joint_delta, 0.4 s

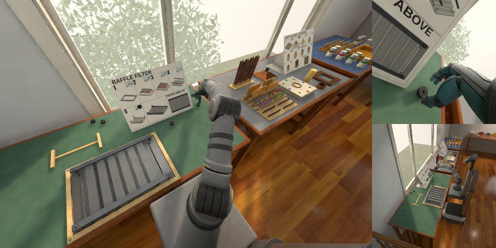R joints 45 52 18 65 -7 28 -14, 590 -318 47, 0 0 -100, 94 -33 0, 40, tips 12 13 105, 20 65 106, 6 66 105. Torso joints 482. Base. Camera 7 119 651, 56 -33 -76, -51 -86 0

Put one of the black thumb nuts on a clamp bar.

R500514498509499478498501t500500500i500500500m500500500 B500500500
